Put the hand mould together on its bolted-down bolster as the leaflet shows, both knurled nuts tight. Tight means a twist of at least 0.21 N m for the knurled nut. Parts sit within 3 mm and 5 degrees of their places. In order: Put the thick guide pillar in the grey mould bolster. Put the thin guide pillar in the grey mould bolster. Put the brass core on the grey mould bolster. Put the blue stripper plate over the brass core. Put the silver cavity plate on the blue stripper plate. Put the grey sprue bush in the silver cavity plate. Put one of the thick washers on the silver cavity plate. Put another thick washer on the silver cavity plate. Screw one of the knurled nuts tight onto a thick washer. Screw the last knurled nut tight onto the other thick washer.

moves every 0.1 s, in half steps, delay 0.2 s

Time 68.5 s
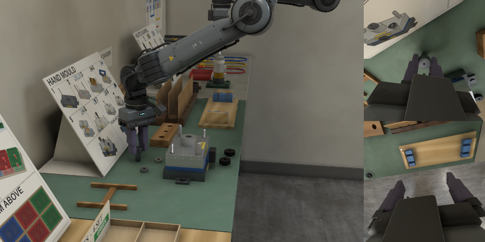C519 R533566662500600500514500599094e622523670 L467626559500600500576500565027e542527537

L565428484500490500500
L581432480500488500500
L588438478499488498500
L591446475499490498500
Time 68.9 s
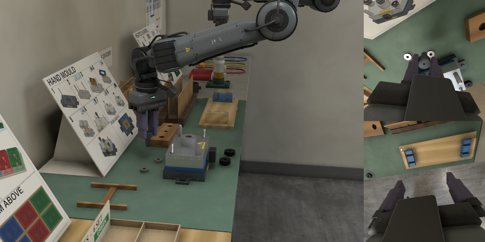C519 R533566662500600500514500599094e622523670 L479609556499600500571500570027e565531537

L590458477500490500500
L577488481500490500500
L556514488501492498500
L527514493
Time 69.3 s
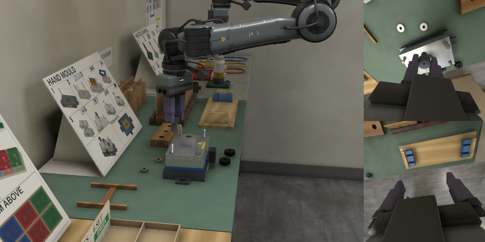C519 R533566662500600500514500599094e622523670 L498599551499600500565500576027e586530540

L509504498
hold
L500500500
hold
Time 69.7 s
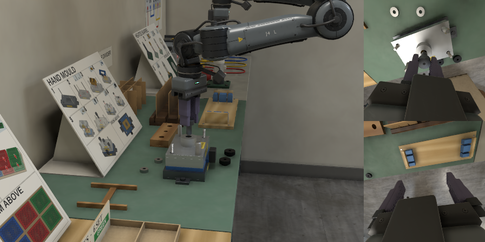C519 R533566662500600500514500599094e622523670 L504601550500600500563500577027e589529539

L499504498
L497508497
L499508498
L500510500
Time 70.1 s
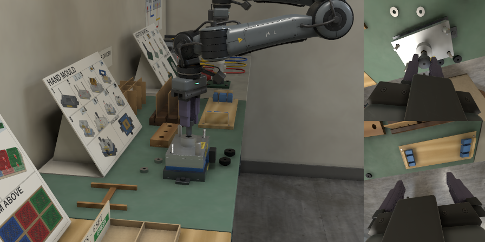C519 R533566662500600500514500599094e622523670 L503602549500600500563500577027e589529538

L500510500
L500510500
L500510500
L500510500
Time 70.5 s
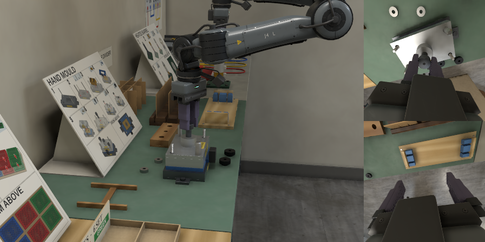C519 R533566662500600500514500599094e622523670 L503604549500600500563500577027e588529537

L500508500
L500508500
L500510500
L500510500
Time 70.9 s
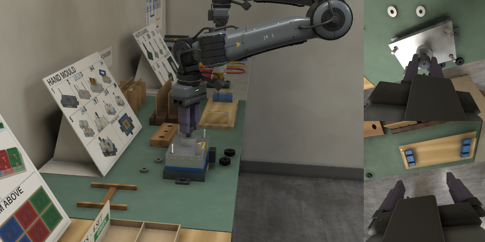C519 R533566662500600500514500599094e622523670 L503607549500600500563500577027e587529535

L500510500
L500510500
L500510500
L500508500
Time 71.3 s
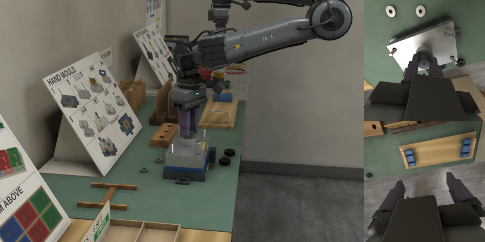C519 R533566662500600500514500599094e622523670 L503609549500600500563500577027e587529533

L500504500
hold
hold
L500500500
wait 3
L500500500500500500515
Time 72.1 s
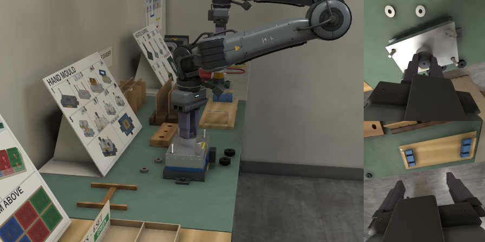C519 R533566662500600500514500599094e622523670 L503610549500600500563500577027e586529532

hold
hold
hold
hold
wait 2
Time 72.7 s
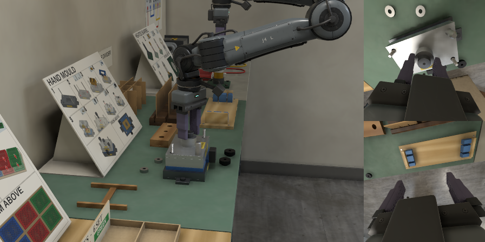C519 R533566662500600500514500599094e622523670 L503610549500600500563500577042e586529532

hold
L492474498500500500504
L480454496500498500500
L451470489500486500500
L423500479498472499500
L412530474498464499500
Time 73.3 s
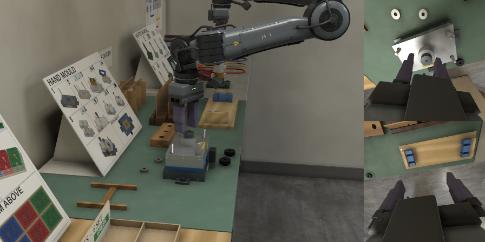C519 R533566662500600500514500599094e622523670 L500604549500600501562500579046e586529536

L418552475500460500500
L427566480500458500500
L434572482499460502500
L454570486499468502500
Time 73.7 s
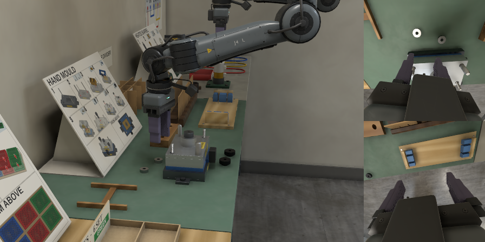C519 R533566662500600500514500599094e622523670 L482612544501600500537499593046e569531537

L476562491499478502500
L491538495498488501500
hold
hold
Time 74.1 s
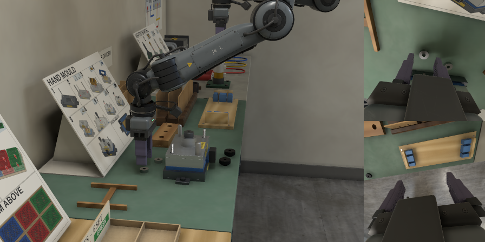C519 R533566662500600500514500599094e622523670 L473626541500600500516500599046e553530537

hold
L500510500
L498520499502500501500
L500524500
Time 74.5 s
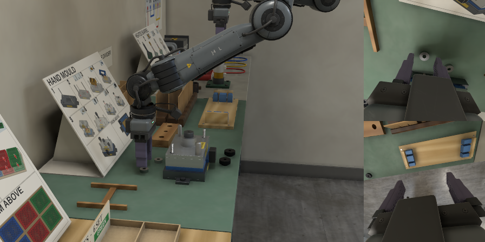C519 R533566662500600500514500599094e622523670 L473627541500600499516501599046e552529536

L500524500500500500460
L500516500500500500460
L500508500500500500460
L502504501500500500460
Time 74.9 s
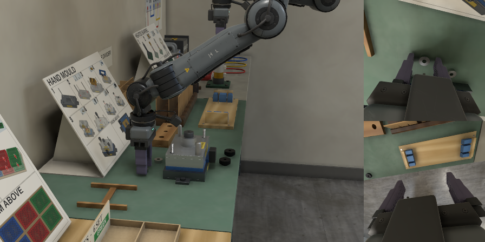C519 R533566662500600500514500599094e622523670 L473632541500600500516500599041e548529537

hold
hold
hold
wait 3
L500478500
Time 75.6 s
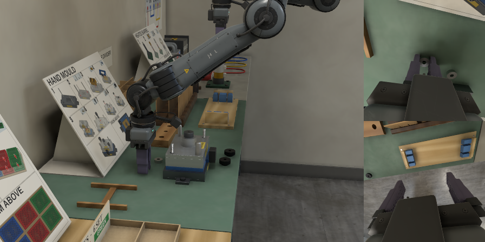C519 R533566662500600500514500599094e622523670 L473633541500600500516500599022e548529537

L502454499
L507434496
L514420494
L528418492
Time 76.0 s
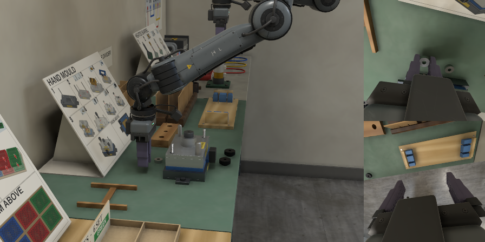C519 R533566662500600500514500599094e622523670 L474624541500600500516500599022e555530537

L543428488
L560444480
L570464477
L560492480
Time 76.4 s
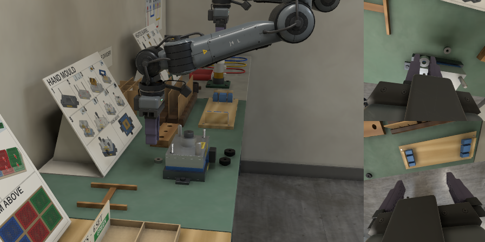C519 R533566662500600500514500599094e622523670 L483608538499600500516500599022e570531539

L541514487
L519514493
hold
hold
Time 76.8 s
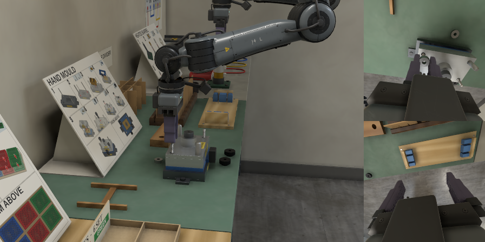C519 R533566662500600500514500599094e622523670 L492608535500600500516500599022e578531540

hold
L502502501
L500504500
L500508500
L500510500
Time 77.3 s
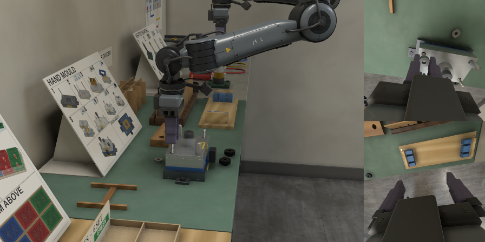C519 R533566662500600500514500599094e622523670 L492609535500600500516500599022e579531540

L501510498
L500510500
L500510500
L500510500
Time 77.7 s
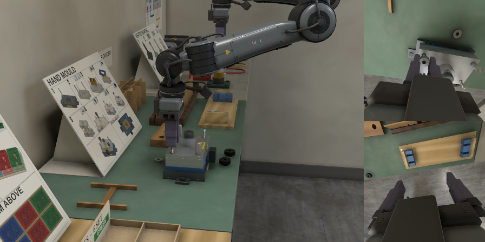C519 R533566662500600500514500599094e622523670 L492611535500600500516500599022e578531538

L500510500
L499510502
L500510500
L500510500
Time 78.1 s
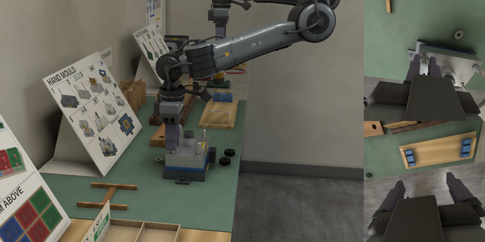C519 R533566662500600500514500599094e622523670 L492613535500600500516500599022e578531538

L500510500
L500510500
L500506500
hold
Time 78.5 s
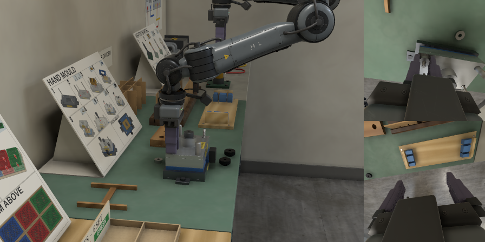C519 R533566662500600500514500599094e622523670 L492616535500600500516500599022e577531537

hold
L500502500500500500517
hold
hold
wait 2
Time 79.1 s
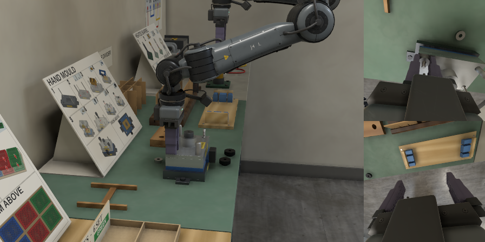C519 R533566662500600500514500599094e622523670 L492616535500600500516500599037e577531537

hold
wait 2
L499472504500498500500
L495444511500494500508
L484442533500492500500
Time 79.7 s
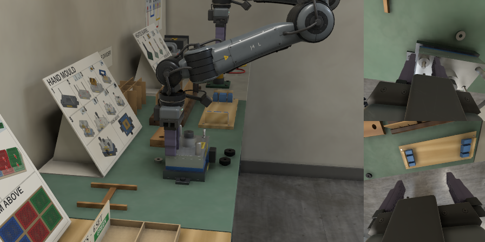C519 R533566662500600500514500599094e622523670 L492615535500600500516500599039e577531537

L474456559500490500500
L465494575500490500500
L465538575501490498500
L470568564501490498500
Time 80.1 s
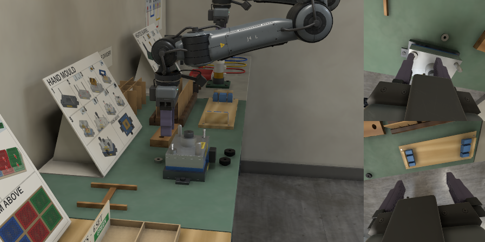C519 R533566662500600500514500599094e622523670 L487606547499600500508500600047e575531541

L479580550500490500500
L489578530499490502500
L494564513
L499536504502496501500
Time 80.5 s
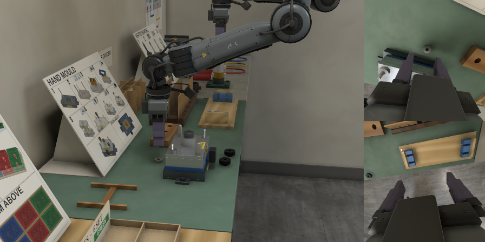C519 R533566662500600500514500599094e622523670 L482620557501600500501500600047e566531541

hold
L500500500500500500500
hold
hold
